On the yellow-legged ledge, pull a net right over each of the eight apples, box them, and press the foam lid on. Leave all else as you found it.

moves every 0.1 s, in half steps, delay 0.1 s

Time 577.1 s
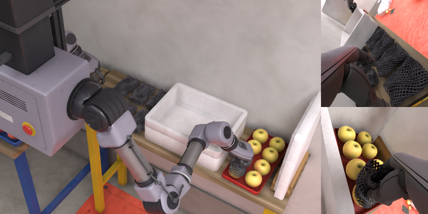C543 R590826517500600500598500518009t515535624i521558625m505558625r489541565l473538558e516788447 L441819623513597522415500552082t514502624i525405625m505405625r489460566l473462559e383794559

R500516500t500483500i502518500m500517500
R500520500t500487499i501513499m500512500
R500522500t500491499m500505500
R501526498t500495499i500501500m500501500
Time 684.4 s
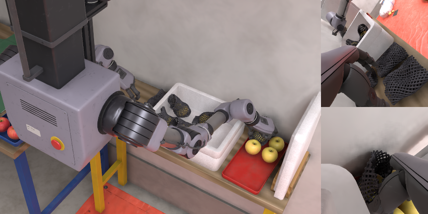C543 R620836562505600508599494512060t515507624i524581626m505582626r488542557l472539552e536778498 L480819600513597522415500552082t515502624i525405626m505405626r489460566l473462559e425795535

hold
Rt500515499i499492499m500492498
Rt501516499m500491498r500501499l500501499
hold
R500498500
R500490500
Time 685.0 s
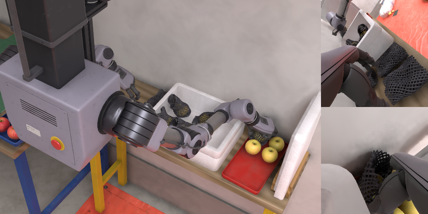C543 R620836562505600508599495512059t515508624i524581625m505582625r488543556l472540551e536778498 L480819600513597522415500552082t515502624i525405626m505405626r489460566l473462559e425795535

R500482500
R500466500
R500448500
R500428500
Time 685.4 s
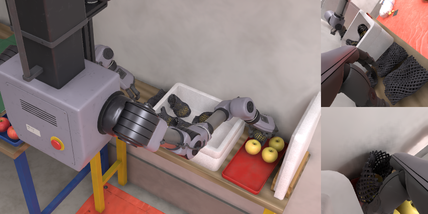C543 R620833562505600508599495512059t515507624i524581625m505582625r488543556l472540551e536779498 L479819600513597522415500552082t515502624i525405626m505405626r489460566l473462559e425795535

R498418499
R487406496498488499500
R473404494494474498500 L500502500
R456406493492466498500 L501514498
